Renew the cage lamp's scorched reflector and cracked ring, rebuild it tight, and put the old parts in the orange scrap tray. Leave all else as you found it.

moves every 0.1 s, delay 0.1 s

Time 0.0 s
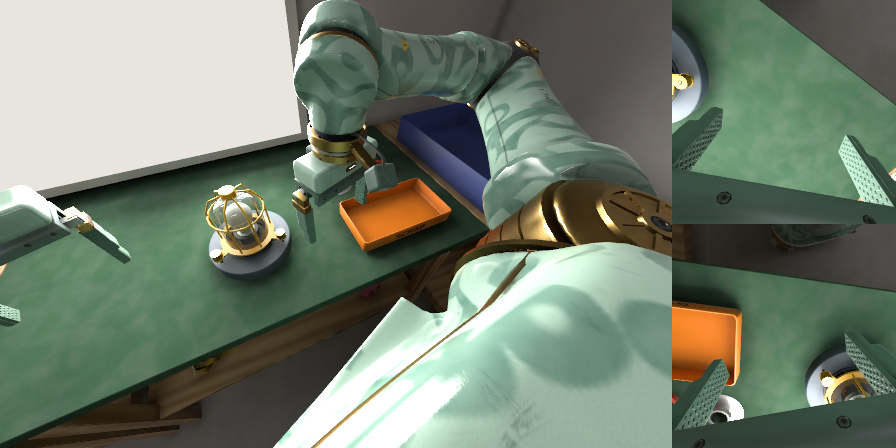C550 R501573313500600500430500428110e562531348 L412571283500600501430501429110e388524215 E455550

hold
R501496499 L501496499e502489498
R501489499e502490498 L501488499e506472496
R501480499e502483496 L501479499501500501500e509462495
R501476499e503478495 L501475498e511460495
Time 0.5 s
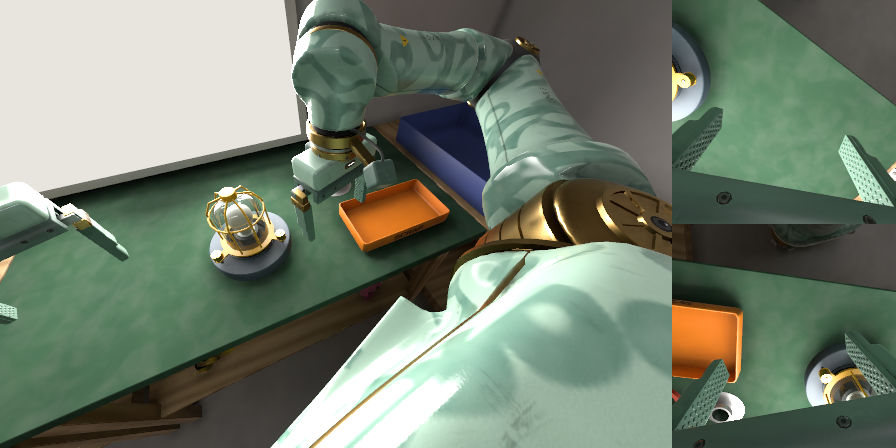C550 R500572313500600500430500428110e561532348 L411570283500600501430501428110e388521215 E455550

R501476499e503476495 L500475499e511463496
R500480500e503479496 L500480500e509471498
R499487501e503483496 L499487501500500499500e507478499
Re502490497 L499496501e505487500
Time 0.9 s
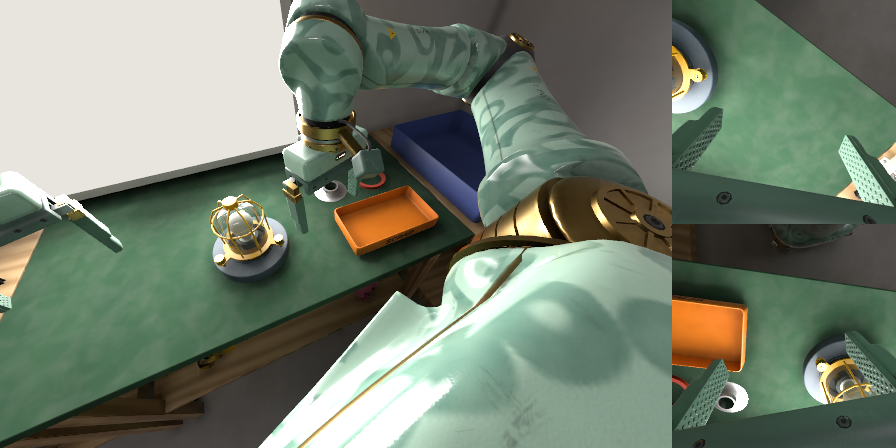C550 R497571316500600500430500428110e559531349 L408570286500600501430501429110e390514216 E455550

hold
hold
L499498500500500500500
L500498499
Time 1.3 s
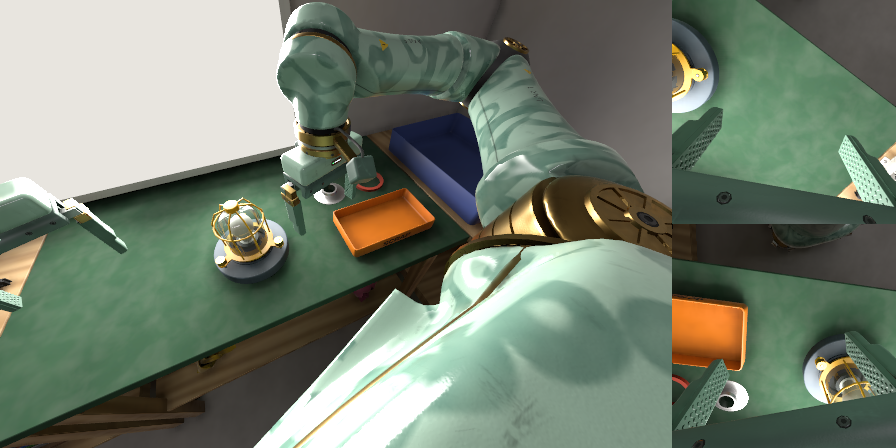C550 R496574317500600499430500428110e559531349 L408572287500600501430501429110e390514216 E455550

B500500498
B503503490
B508507474
B513510458
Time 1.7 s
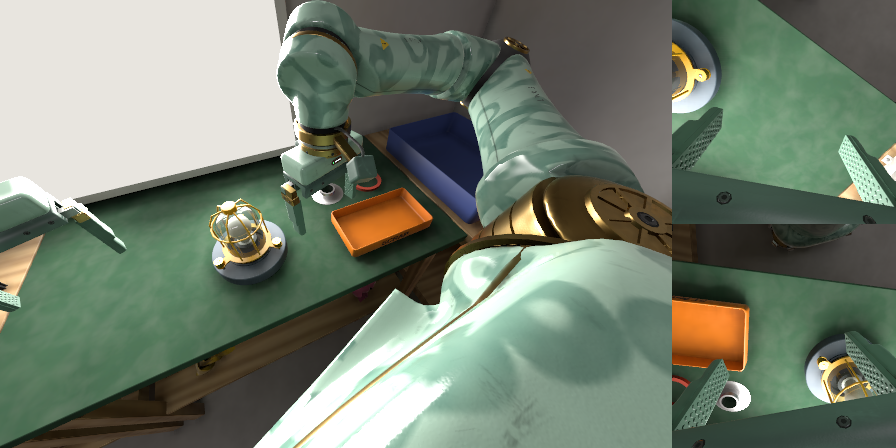C550 R496573317500600500430500428110e558531350 L407572287500600501430501429110e390514215 E455550

B517513445
B520515437
B521516434
B520515437
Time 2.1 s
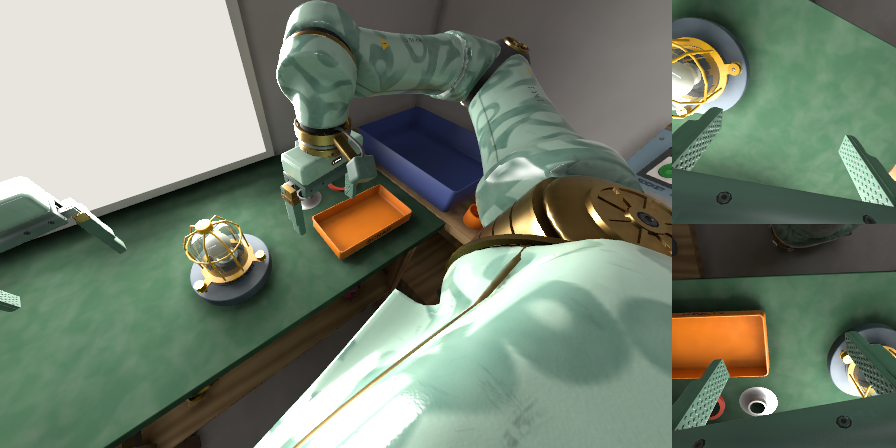C550 R496573317500600500430500428110e559531349 L407572287500600501430501429110e390513216 E455550

B517514443
B513511456
B509507472
B504503488
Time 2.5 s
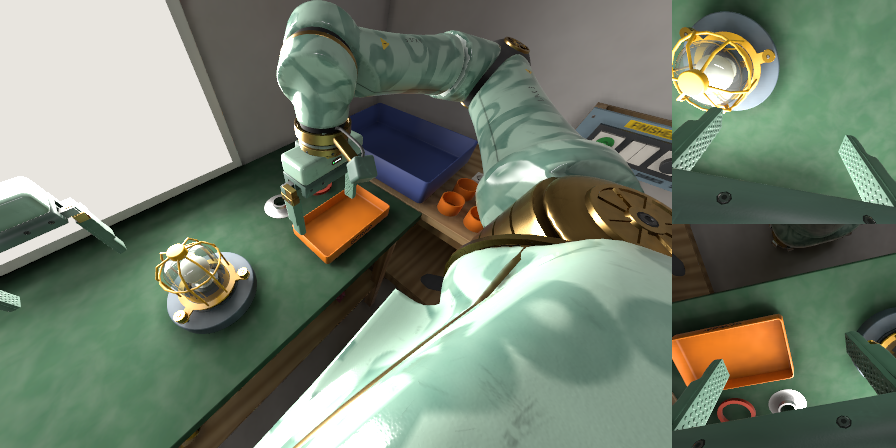C550 R496573317500600500430500428110e559531349 L407572287500600501430501429110e390513216 E455550

hold
hold
hold
hold
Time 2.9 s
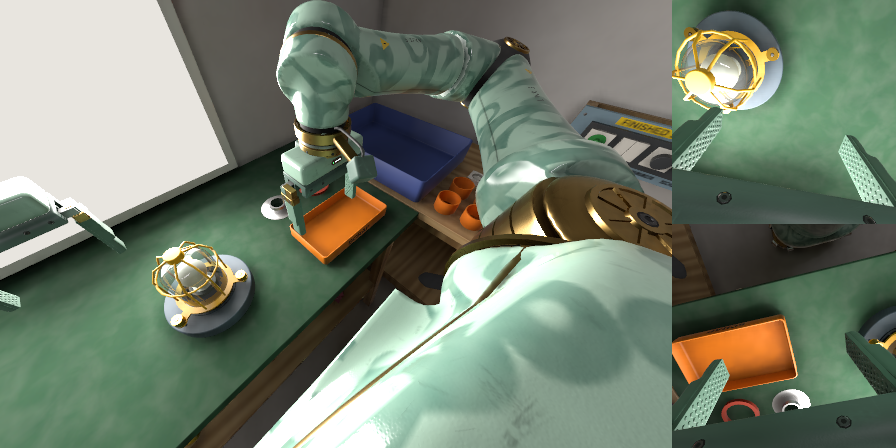C550 R496573317500600500430500428110e559531350 L407572287500600501430501429110e390513217 E455550

hold
hold
E502500
E518499
E547498
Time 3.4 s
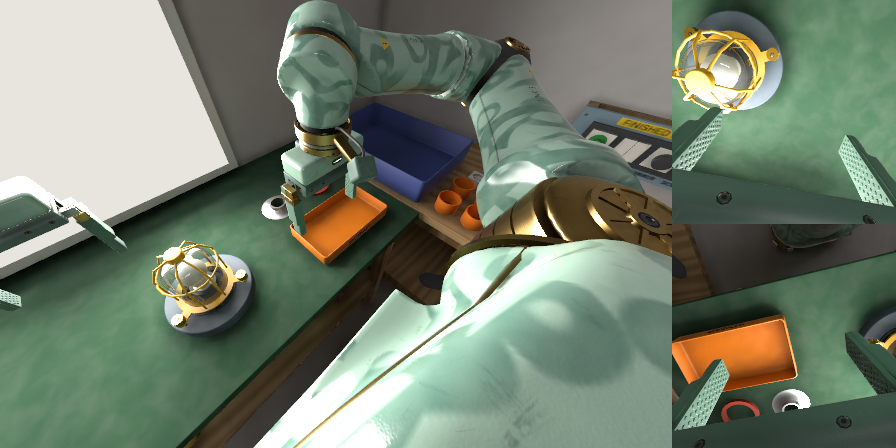C550 R498573317500600500429500430110e561531348 L408572289500600501429501430110e390513219 E456550

E582497
E609496
E623495
E619495
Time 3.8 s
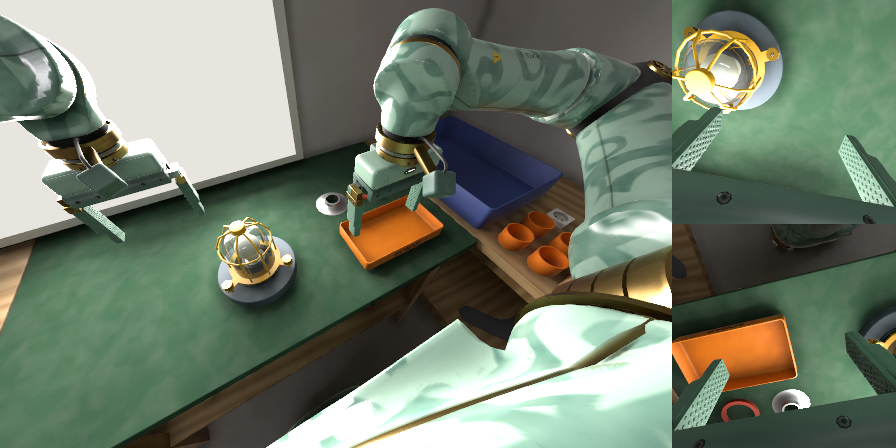C549 R532574310500600499407500464110e603531314 L439572321501600501407501464110e394514264 E480549

E598496
E563498
hold
hold
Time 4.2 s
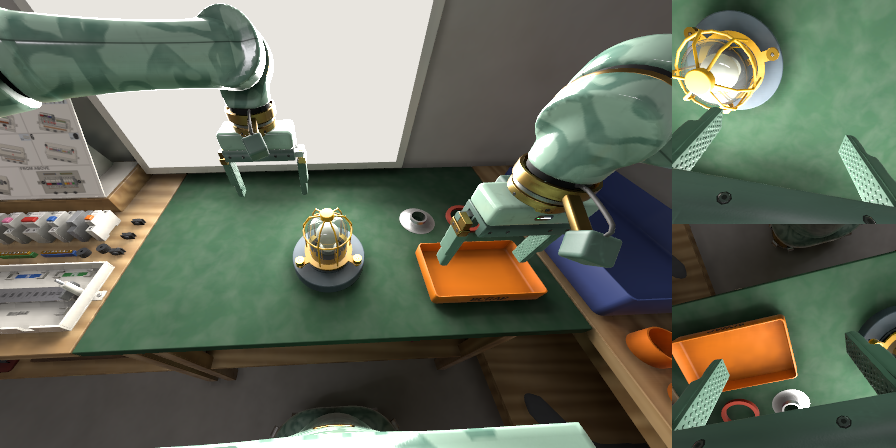C548 R557574295500600499400500497110e625532274 L472573335501600501400501498110e410514297 E499549

hold
hold
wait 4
L502500501501502499500
L504500504503505498500
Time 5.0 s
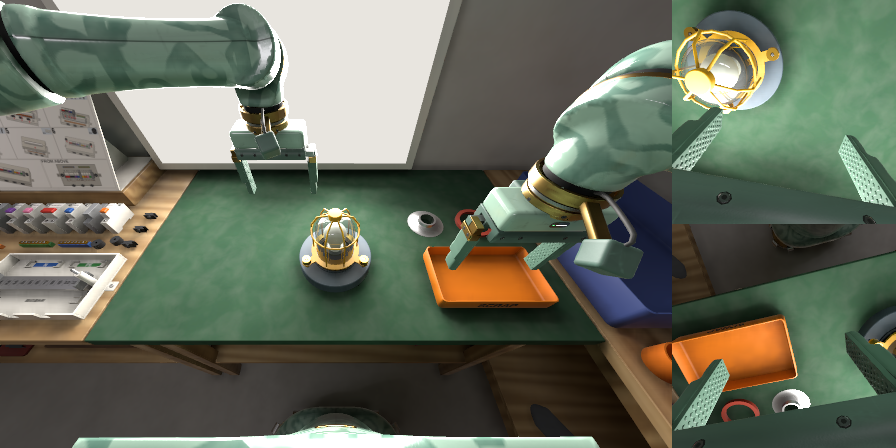C548 R557574294500600499400500499110e625532272 L474573336501600501400501499110e411514298 E500549

L507500507506507497500e499501500
L509499509508509496500e499498499
L512498511509512495500e499501500
L515497514512516494500e498504501
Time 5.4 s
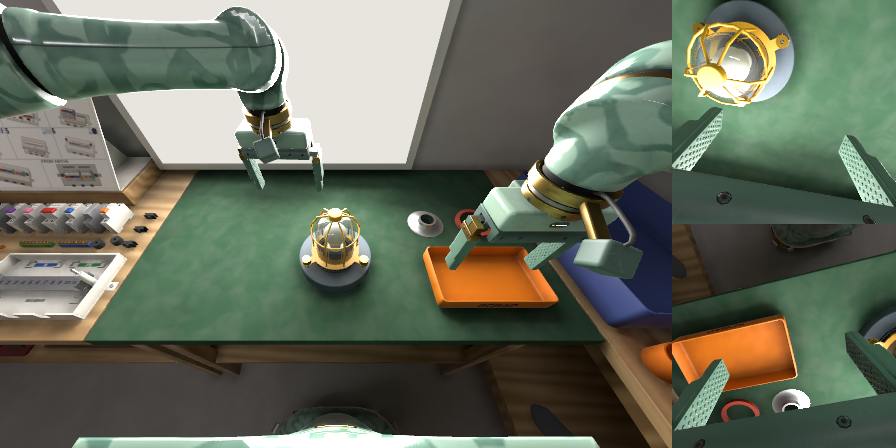C548 R557574294500600499400500499110e625532272 L478572340507599510401506512110e411514298 E500549

L517496517515519494500e497503500
L520493519518521494500e497502500
L523490521521524495500e497503501
L524486523524526496500e495504500
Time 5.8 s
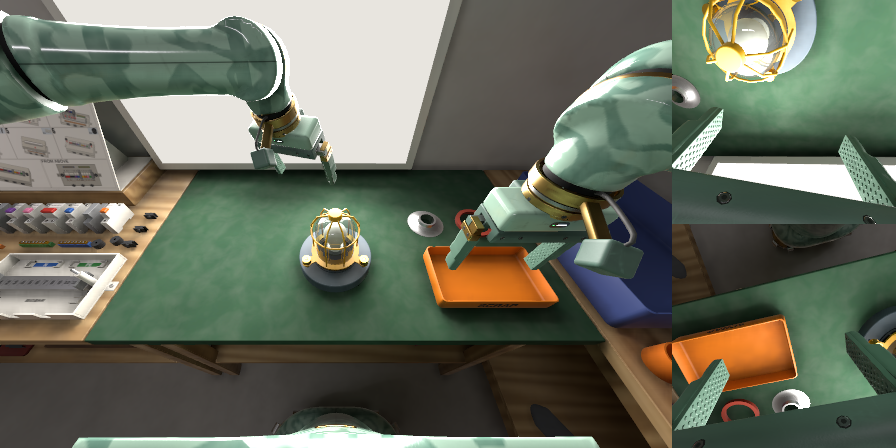C548 R557574294500600499400500499110e625532272 L486570348521593529410507543110e410516298 E500549

Re499502501 L524484523528528497500e494506499
L523481523531529499500e494506499
L521479520532528501500e494506499
L519480518533527503500e493508499
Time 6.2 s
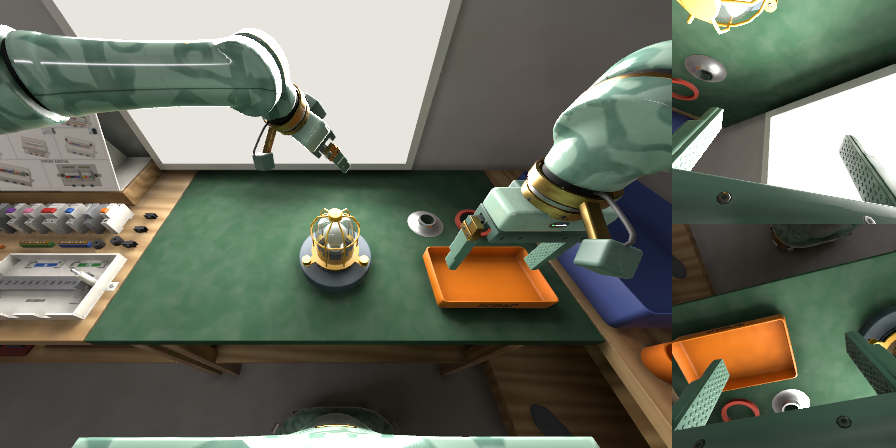C548 R557574294500600499400500499110e625532273 L497562359543572554439478577110e408518298 E500549

L517480516535527505500e493508499
L515482511536527507500e493509499
L513485505537527509500e490511498
L513487498537527511500e491510498
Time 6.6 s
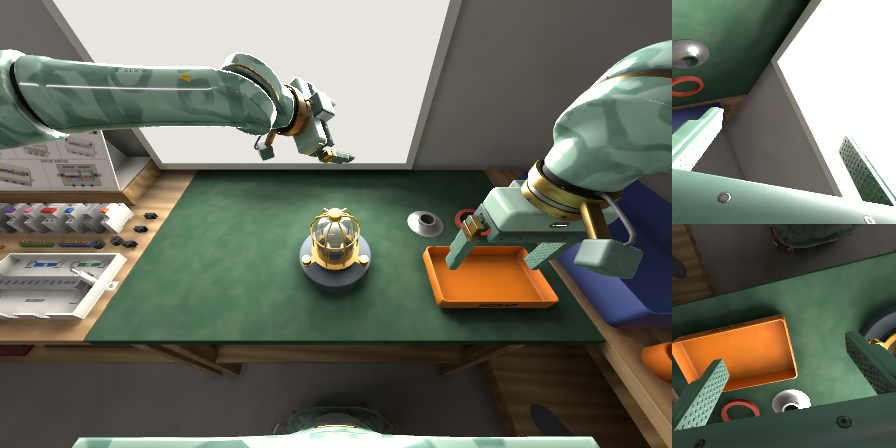C548 R557574294500600499400500499110e625532273 L503555364559548565471438573110e406521298 E500549

L513493491537527513500e492509498
L513496485537527514500e492510498
L512501477537528515500e490512497
L510505472536529516500e492508497
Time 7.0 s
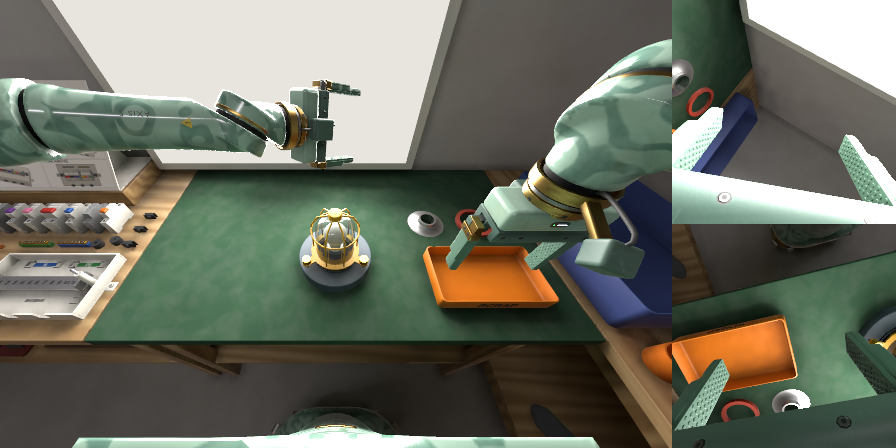C548 R557574294500600499400500499110e625532272 L509552359578527557511405530110e402524297 E500549

L506510467537530517500e491506496
L502515465536531517500
L496519464535531518500
L490522464535531518500
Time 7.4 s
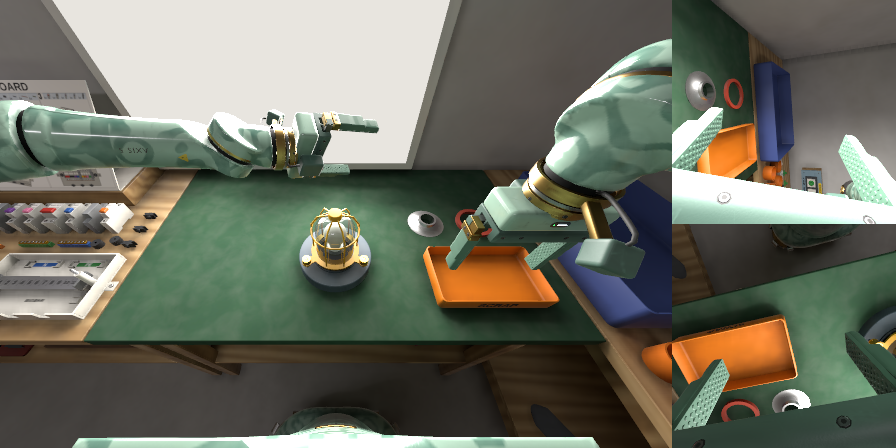C548 R557574294500600499400500499110e625532272 L511557344592524531535413465110e398527295 E500549

L483526465533531519500
L476529470530531520500
L469531474528530520500e490497492
L465531478525528519500e490499492
